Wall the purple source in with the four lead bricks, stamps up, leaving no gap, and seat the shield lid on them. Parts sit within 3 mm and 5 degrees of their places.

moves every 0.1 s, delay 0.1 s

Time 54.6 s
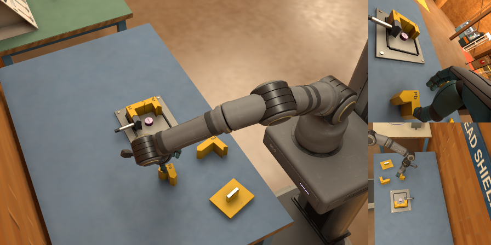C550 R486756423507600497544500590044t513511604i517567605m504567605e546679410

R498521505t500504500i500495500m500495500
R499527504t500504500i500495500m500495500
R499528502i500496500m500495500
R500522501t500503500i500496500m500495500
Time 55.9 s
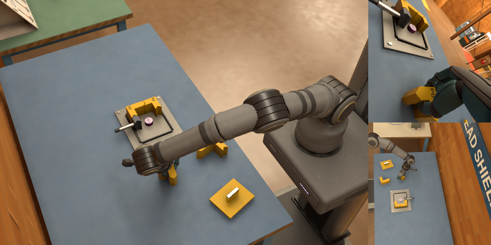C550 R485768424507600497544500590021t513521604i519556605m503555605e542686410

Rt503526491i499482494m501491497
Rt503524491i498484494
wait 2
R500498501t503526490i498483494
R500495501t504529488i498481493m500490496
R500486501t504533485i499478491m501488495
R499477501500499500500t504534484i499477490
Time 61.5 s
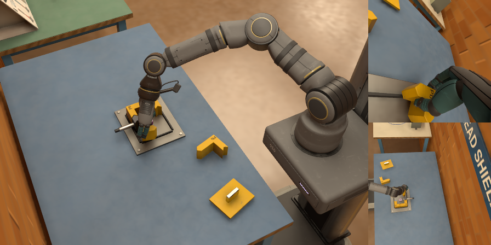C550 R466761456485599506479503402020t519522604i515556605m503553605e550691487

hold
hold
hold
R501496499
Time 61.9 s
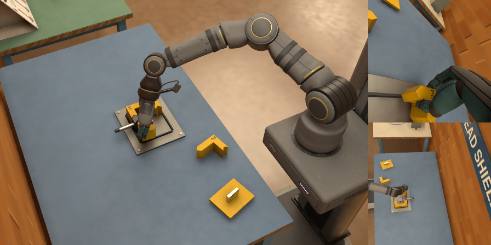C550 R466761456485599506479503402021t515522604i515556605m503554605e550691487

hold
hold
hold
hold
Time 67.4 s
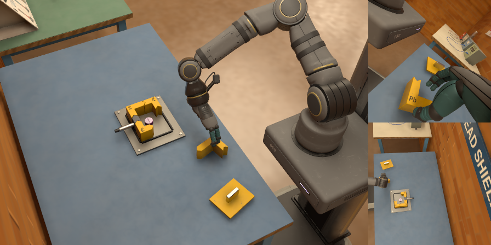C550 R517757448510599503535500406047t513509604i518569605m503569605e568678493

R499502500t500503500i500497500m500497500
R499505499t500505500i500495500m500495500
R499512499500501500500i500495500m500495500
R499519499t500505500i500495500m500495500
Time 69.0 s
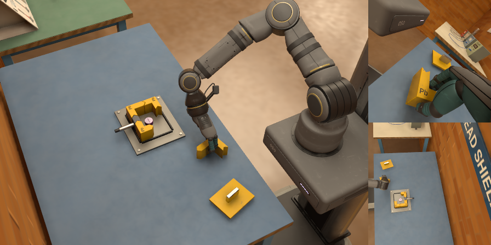C550 R517767448509600503534500406025t512518605i517553607m503559606e565683494

Rt501508499i500489497m500497499
Rt502522494i499481492m500492497
Rt504535485i498474486m500488495
Rt505538482i498472484m501488495
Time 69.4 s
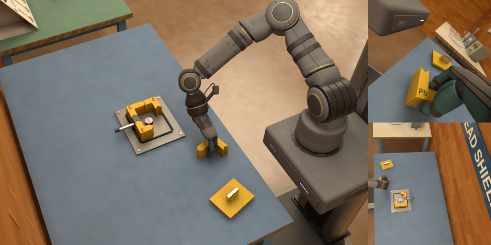C550 R517768448510599503534500406020t512520604i517550607m503556605e565683494

Ri499471484m501487495
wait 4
R500497500
R500494500
R500486500e506496501
R499477500500501500500t507536482
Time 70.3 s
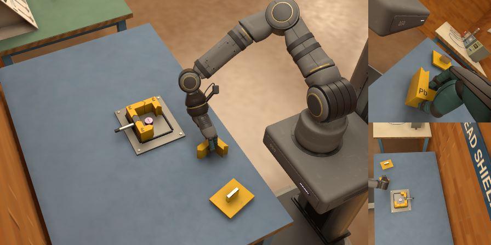C550 R517767448510599503534500406018t511522604i517549606m504556605e565683494

R497466501500505500500
R493460504500510500500
R486456508499519500500
R480461512499528500500
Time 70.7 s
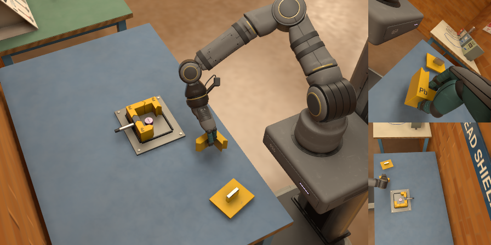C550 R516758449510600503527500404018t512522604i517550606m504556605e568680493

R475471516498537500500
R472483518498541500500
R470490520498543500500
R470495520498544500500
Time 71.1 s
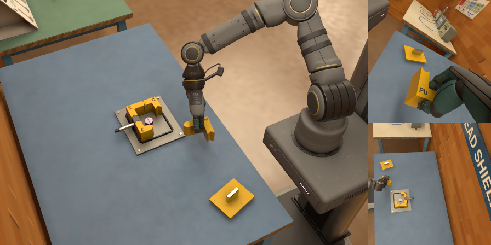C550 R507750454510599497487499401018t512522604i517550606m504555605e574674493

R471497520498544500500
R471497519498544501500
R471497519499544501500
R471497519499544501500
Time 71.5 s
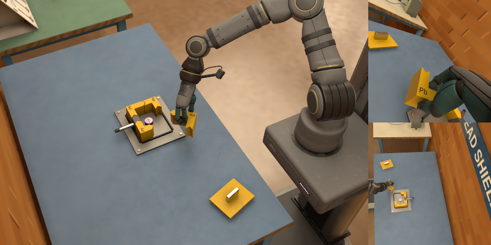C550 R498750460507599491441497419018t512522604i517550606m504555605e578671492

R471498519499544502500
R471499519499543502500
R474500517499540502500
R477499515500535502500
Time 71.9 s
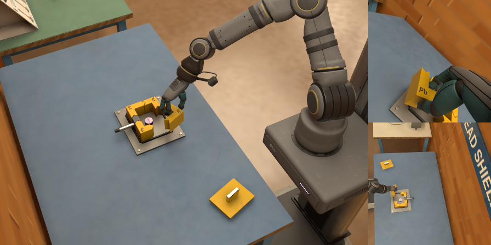C550 R488750466501599488409496458018t512522604i517550606m504555605e578666487

R484498510500525502500
R489496506501516502500t507536482
R495496503
hold
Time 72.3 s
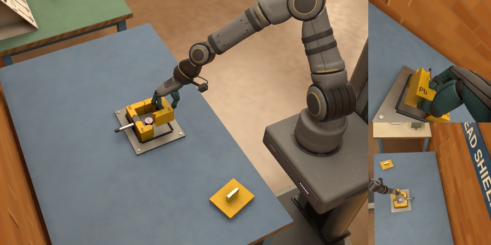C550 R482751470496599488401494485018t513522604i517550606m504555605e574662481

hold
R500495500500500500500
hold
hold
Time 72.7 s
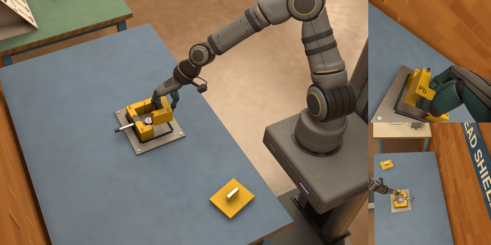C550 R482751470496599488401495486018t515522604i517550606m504554605e574661480

Rt503537482i498471484m500490495
hold
R500496500
R500497500500498501500
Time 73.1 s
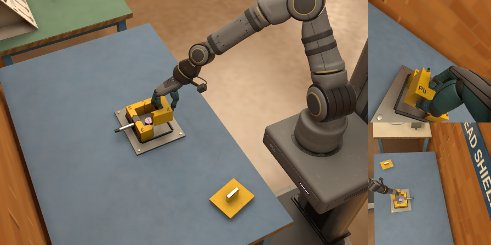C550 R482751470496599488401495486018t515522604i518550607m504554605e573661479

R499499500501496501500
R499501500501494501500
R498503499501492501500t502537482i497471485
R499504499
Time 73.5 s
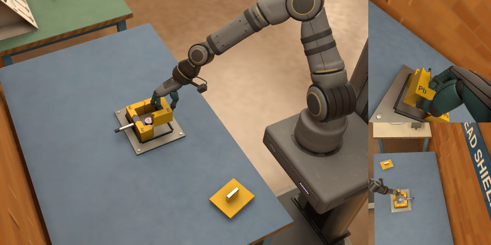C550 R482752470496599489402494482018t515522604i518550607m504554605e573662481

R500505499501496501500
R500509500
R500512500
R500516499
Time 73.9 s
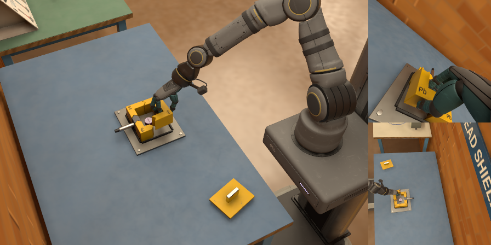C550 R482755470496599490403494477018t514521604i518549607m504554605e572665483

R500517498
R500516497i497474486m499492497
R499509499
R498503500
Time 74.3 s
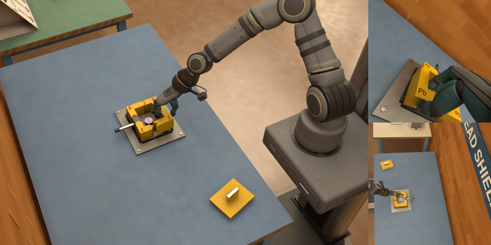C550 R481762470496599490403494477018t512520605i518548606m504554604e570669486

R496500500
R496500501
R496500500
R498502500
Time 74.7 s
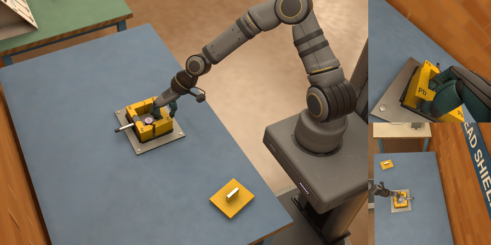C550 R481764471496599490403494477018t513520605i518548606m503554605e569670486

R499504499
R499505499
R500503499
hold
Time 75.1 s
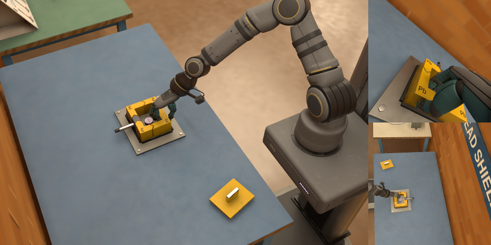C550 R480765471496599490403494477017t514521604i518549607m503553604e568671487

hold
R501503499t502530488i498479490m501493497
Rt500511497i499492497m500498499
R501502499t500499500i500501500m500501500
Rt500498500
R500501499t500498500i500501500m500501500
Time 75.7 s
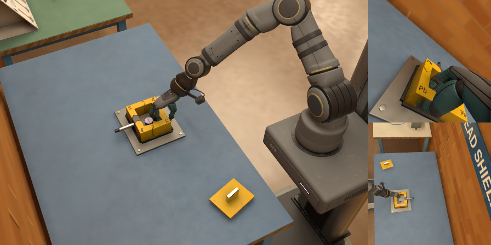C550 R480766471496599490403493477020t514521604i518551607m503555605e567672487

R500499499t500498500i500502500m500502500
R500497499t500496500i500506499m500506500
R500494499t500492500i500517498m500512500
R501487497500498500500t500494500i500519497
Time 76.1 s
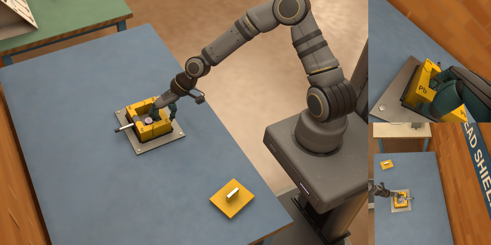C550 R480765471496599490403494477027t513517604i518554606m503559605e568672487

R503480495500496500500t499497500i500517497m500506500
R509474487500488500500i500504499m500500501
R517473478501480499500i500497501m500498500
R525478466501470499500i500494502
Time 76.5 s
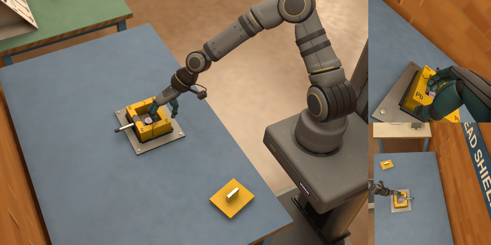C550 R482759468496599490405493470044t513512604i518571604m503567605e570669486

R531485458502463500500
R534492452502458500500
R536496451502456500500
R536499450502456500500
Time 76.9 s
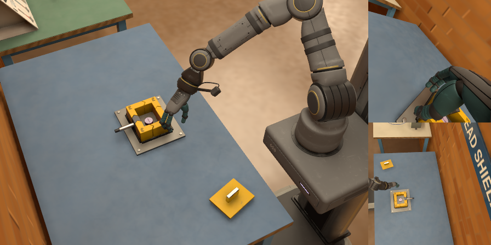C550 R492754455500600492425495434041t512512604i517566606m503565605e576668488

R537500450502456500500
R537500450501456501500
R537500450501456501500
R537500450501456501500
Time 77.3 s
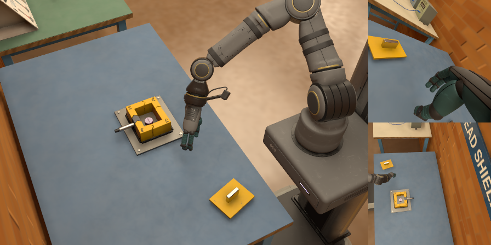C550 R504754438503600495466496406041t512512604i517566606m503565605e574671490

R537500450501456501500
R537499450501456501500
R536499450501456502500e469510489
R536500451501456502500e466510485
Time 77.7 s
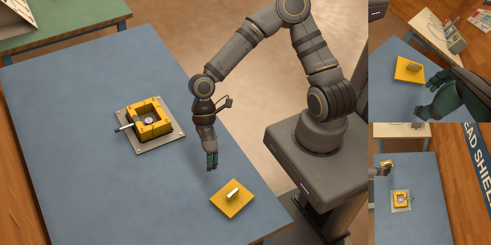C550 R517754422503600498516498401041t512512604i517566606m503565605e567673488

R535503453500458502500
R531506459500464501500
R525509467500472501500
R516508479500482501500
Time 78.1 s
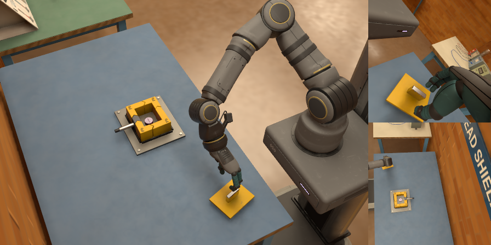C550 R528755407501600500559499419041t512512604i517566606m503565605e556676483

R508506489500490501500
R503503496
hold
hold
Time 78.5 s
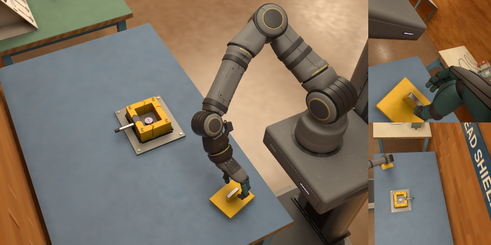C550 R531757403500600500568500427041t512512604i517566606m503565605e551678479

hold
R499502500t500502500i500497500m500498500
R498505500t500505500i500494500m500495500
R498512500
R497518500500500499500t500504500i500494500m500496500
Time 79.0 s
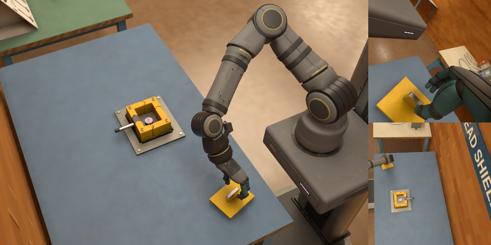C550 R531758403500600500568500427035t513515604i517562606m503562605e551678479

R498523500t500504500i500494500m500496500
R499524500t500504500i500494500m500496500
R499519500t500504500i500494500m500496500
R500513500t500504500i500494500m500496500
